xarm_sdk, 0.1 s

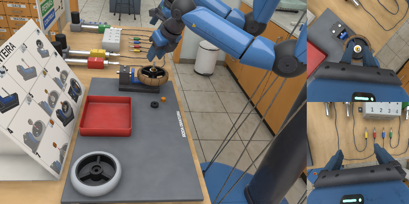R 474 -431 162, 40 -22 -89, 10 -96 28, 94. L 501 -155 155, 25 -42 -87, -85 -52 1, 32. Camera 617 652 532, -13 -80 -59, -99 9 10
right.set_servo_cartesian([473.9, -430.9, 162.1, 162.8, -21.0, 12.2])
right.set_gripper_position(850)
left.set_servo_cartesian([500.9, -155.3, 154.6, 179.5, -29.4, -58.1])
left.set_gripper_position(292)

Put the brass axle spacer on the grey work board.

right.set_servo_cartesian([473.8, -430.2, 162.4, 162.8, -21.0, 12.3])
left.set_servo_cartesian([500.7, -164.1, 155.7, 179.5, -30.9, -58.7])
